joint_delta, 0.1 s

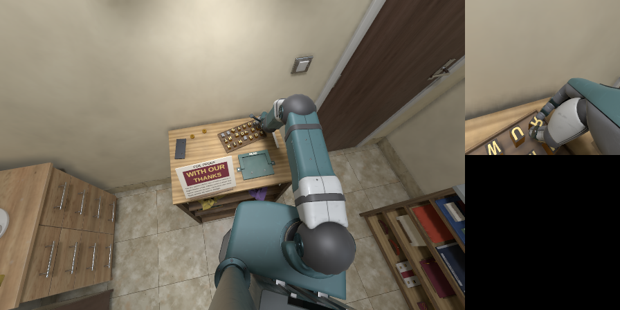R joints -16 80 77 -20 47, 693 220 38, 12 49 -86, 94 -34 -7, 4, tips 15 33 124, 15 60 126, 7 44 70. Torso joints 879. Base. Head 14 63. Camera 1 188 950, 44 11 -89, 24 -97 0

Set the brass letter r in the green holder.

R499450577474501496t502510497i501490497m500500498 B500500500 E499500
